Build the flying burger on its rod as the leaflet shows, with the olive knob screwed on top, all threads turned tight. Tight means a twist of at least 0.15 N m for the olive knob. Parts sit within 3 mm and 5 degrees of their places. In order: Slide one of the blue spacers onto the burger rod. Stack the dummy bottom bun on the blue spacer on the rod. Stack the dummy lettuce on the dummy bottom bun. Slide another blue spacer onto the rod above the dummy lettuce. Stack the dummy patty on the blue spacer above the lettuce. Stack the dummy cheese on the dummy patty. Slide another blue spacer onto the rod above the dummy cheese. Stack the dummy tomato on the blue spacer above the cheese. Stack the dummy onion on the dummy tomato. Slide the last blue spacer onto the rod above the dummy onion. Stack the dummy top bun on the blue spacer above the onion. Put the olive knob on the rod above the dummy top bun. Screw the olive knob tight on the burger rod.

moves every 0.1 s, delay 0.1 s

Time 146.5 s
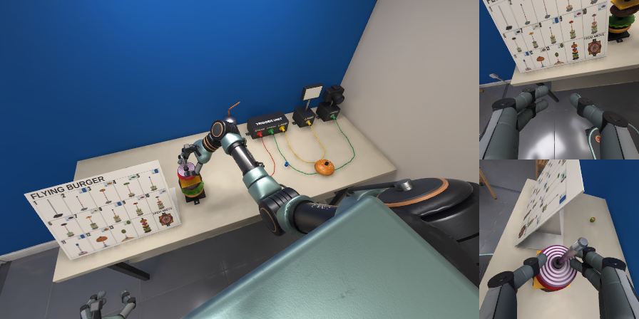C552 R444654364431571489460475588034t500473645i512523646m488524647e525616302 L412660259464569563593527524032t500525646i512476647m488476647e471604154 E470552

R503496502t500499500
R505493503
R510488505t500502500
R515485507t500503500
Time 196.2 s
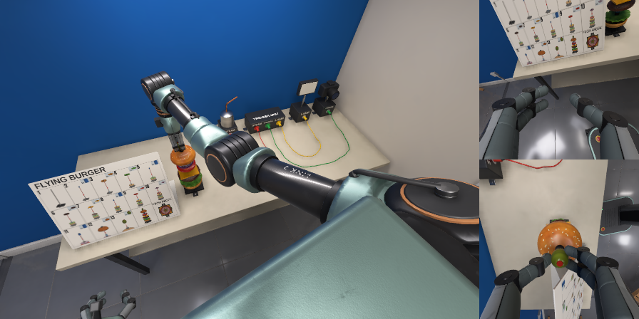C552 R441634375500600500536500407017t500481645i512516646m488516646e494580316 L412660259464569563593527524032t500525646i512476647m488476647e472604154 E470552

hold
hold
R501499499
hold
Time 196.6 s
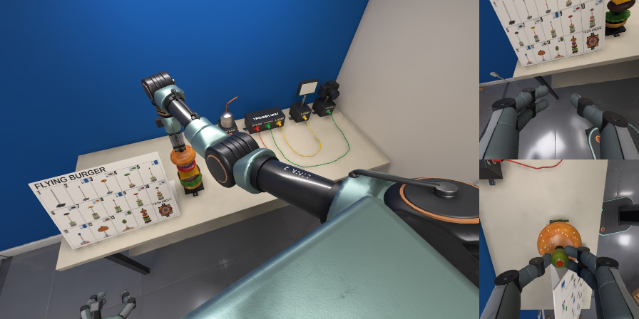C552 R441634375500600500536500407017t500481645i512516646m488516646e495581316 L412660259464569563593527524032t500525646i512476647m488476647e472604154 E470552

Rt500519492i500484493m500485494
R501500500t500520492i500483493m500484494
R501501500500512500500t500520491
R502501500500533500500i500483493
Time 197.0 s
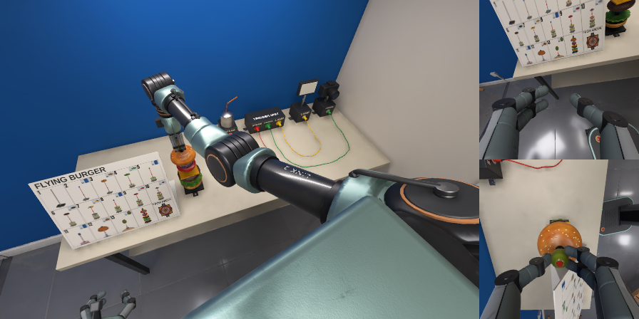C552 R441634375500600500534500406017t500482645i512515646m488516646e494581316 L412660259464569563593527524032t500525646i512476647m488476647e472603154 E470552

R502499500500549500500
R503499500500555500500
R503499499500554500500
R503499499500554500500
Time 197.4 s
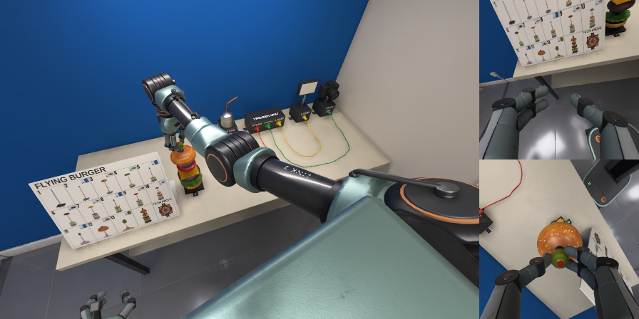C552 R441634375500600500465500407016t500482644i512515646m488516646e495581316 L412660259464569563593527524032t500525646i512476647m488476647e472604154 E470552

R503499499500554500500
R503499498500555500500
R502499498500555500500
R502499498500554500500
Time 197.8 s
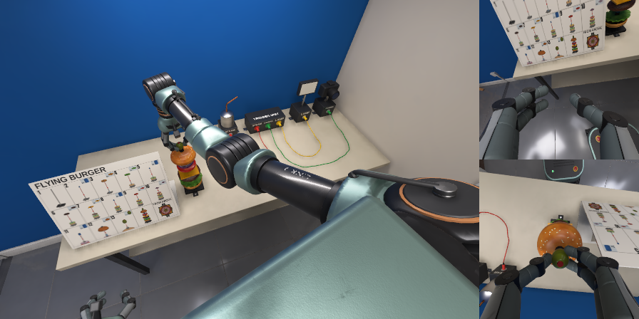C552 R442634375500600500408500461016t500482644i512515646m488516646e495582315 L412660259464569563593527524032t500525646i512476647m488476647e472604154 E470552

R502499498500554500500
R502499498500555500500
R502499498500554500500
R501500497500554500500
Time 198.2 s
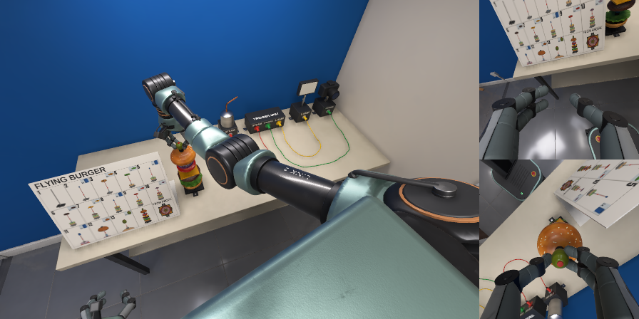C552 R442635374500600500408500540016t500482644i512515646m488516646e495582315 L412660259464569563593527524032t500525646i512476647m488476647e472603154 E470552

R501499497500555500500
R501499498500554500500
R501500498500555500500
R500499498500554500500
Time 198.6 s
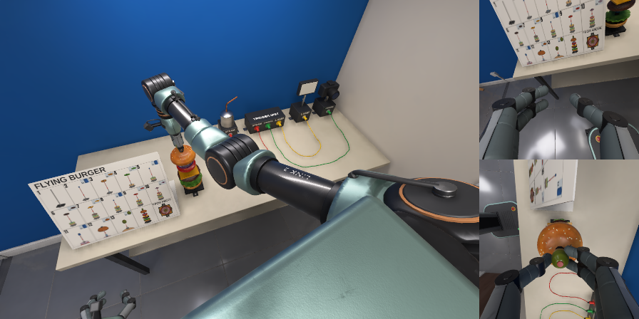C552 R441635374500600500465500594016t500482644i512515646m488516646e495582315 L412660259464569563593527524032t500525646i512476647m488476647e472603153 E470552

R500499498500555500500
R500499498500554500500
R500499499501555500500
R500499499501554500500
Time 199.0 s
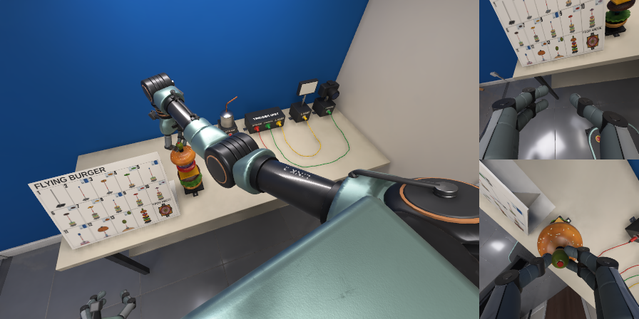C552 R441635374501600500545500589016t500482644i512515646m488516646e494581315 L412660259464569563593527524032t500525646i512476647m488476647e472603153 E470552

R500499499500555501500
R500499500500555501500t500519492m500483493
R500499500500555500500
R501500500500554500500
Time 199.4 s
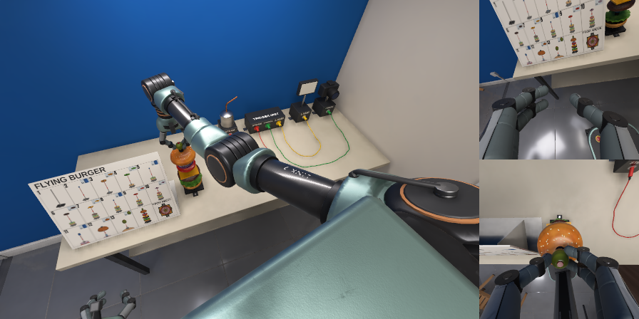C552 R440635374500600500596500528016t500482644i512515646m488516646e494581316 L412660259464569563593527524032t500525646i512476647m488476647e472603154 E470552

R501500500500554500500
R501499500500554500500
R501499500500543500500
R501499500500521500500
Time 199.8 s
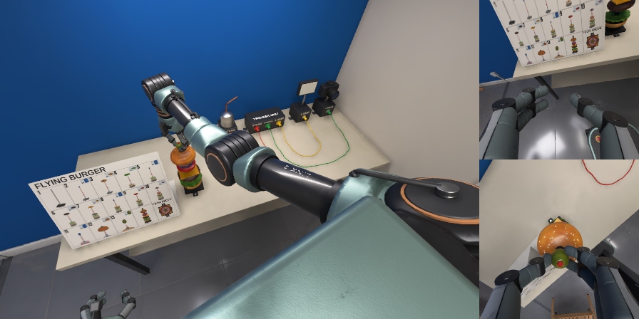C552 R441635375500600500588500452016t500482644i512515646m488516646e494580316 L412660259464569563593527524032t500525646i512476647m488476647e472604154 E470552

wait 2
Rt500515494i500487495m500487495
Rt500505499i500495499m500495499
Rt500499500i500501500m500501500
Rt500498500i500502500m500502500
R501500499t500498500i500502500m500502500
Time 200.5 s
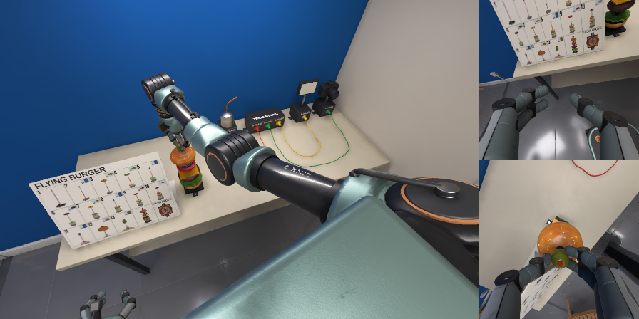C552 R441635375500600500582500443019t500481645i512517647m488517647e494580316 L412660259464569563593527524032t500525646i512476647m488476647e472604154 E470552

R501500499
hold
Rt500501500
R501499498500496500500
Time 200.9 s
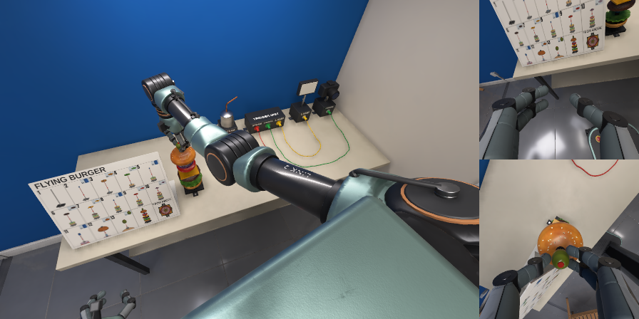C552 R441635375500600500582500443022t500479645i512518647m488519647e494580316 L412660259464569563593527524032t500525646i512476647m488476647e472604154 E470552

R501499498500477500500
R501499498500457500500
R501499498500447500500
R501499498500445500500i500500499
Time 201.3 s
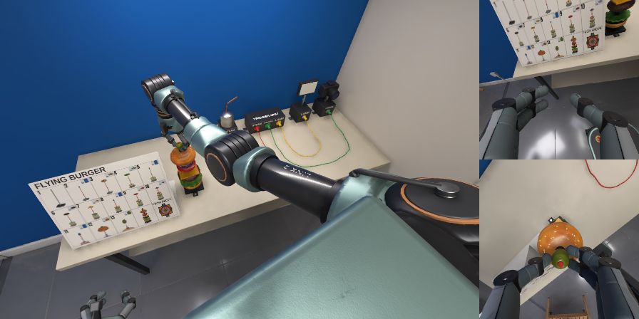C552 R441635375500600500597500474022t500480645i512519647m488519647e494580316 L412660259464569563593527524032t500525646i512476647m488476647e472604154 E470552

R501499498500444500500t500499500i500502500m500502500
R502499498500445501500
R502499498500445501500t500499500
R502499498500445500500i500501500
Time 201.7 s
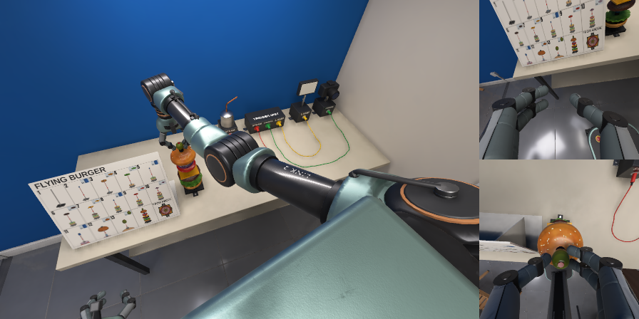C552 R441635374500600500585500553024t500480645i512520647m488521647e494581316 L412660259464569563593527524032t500525646i512476647m488476647e472604154 E470552

R502498499500445500500t500499500
R502498499500444500500
R502499499500444500500t500499500
R502499499500444500500
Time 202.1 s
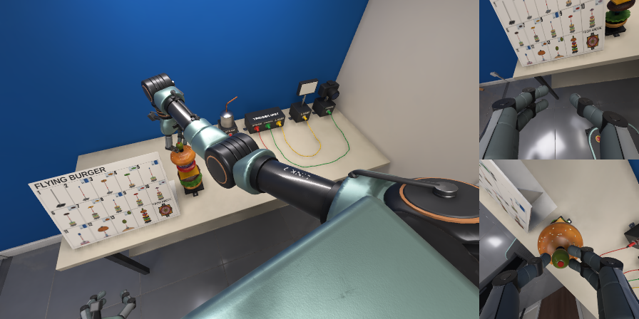C552 R441635374500600500519500598025t500479645i512521647m488521647e494581315 L412660259464569563593527524032t500525646i512476647m488476647e472604154 E470552

R502499499500444501500
R503499500500445501500
R503499500500444500500
R502499500500444500500
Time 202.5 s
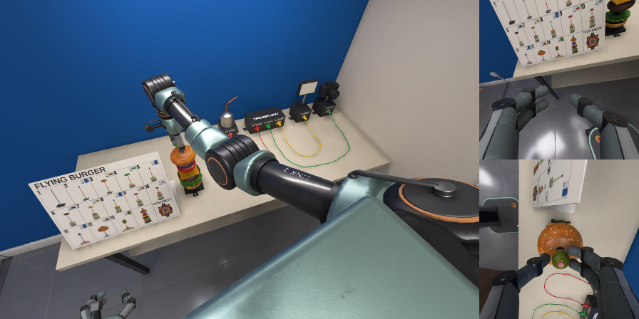C552 R442635374500600500433500574026t500478645i512521647m488521647e495582315 L412660259464569563593527524032t500525646i512476647m488476647e472604154 E470552

R501499500500443500500
R501499500500444500500
R501499500500444500500
R501499500500444500500
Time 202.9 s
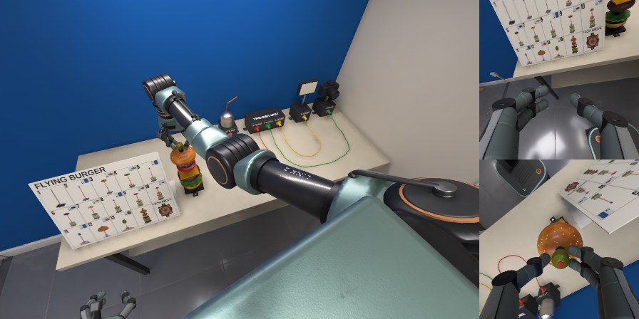C552 R442635375500600500401500510026t500478645i512521647m488521647e495582315 L412660259464569563593527524032t500525646i512476647m488476647e472604154 E470552

R501498500500445500500
R501498500500445500500
R501499500500444500500
R501500499500444500500
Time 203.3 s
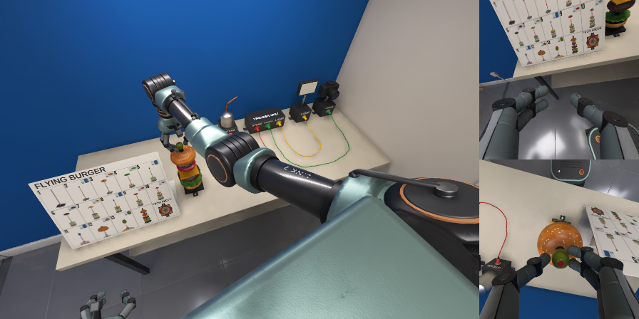C552 R441635375500600500425500434026t500478645i512521647m488521647e495581316 L412660259464569563593527524032t500525646i512476647m488476647e472604154 E470552

R500499499500445500500
R500499499500445500500
R500499499500444501500
R500499499500448501500
